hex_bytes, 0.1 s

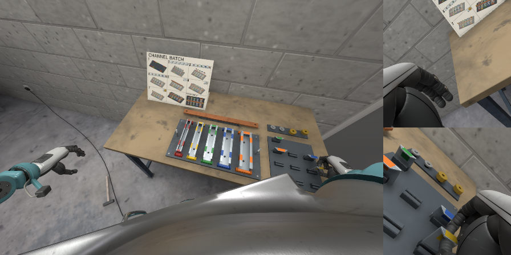R 583 591 180, 3 99 10, 31 -10 95, 0, tips 17 39 106, 19 54 107, 7 44 68. L -460 502 179, 0 99 14, -1 14 -99, 50, tips 15 -14 125, 21 -79 126, 4 -79 125. Base. Head -15 55. Camera 638, 0 82 57, 100 0 0

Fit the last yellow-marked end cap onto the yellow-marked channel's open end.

92F7EB7BA801824677FF2800800800800800800800800800800800800800800800794800800800800800800800800800800800800800800
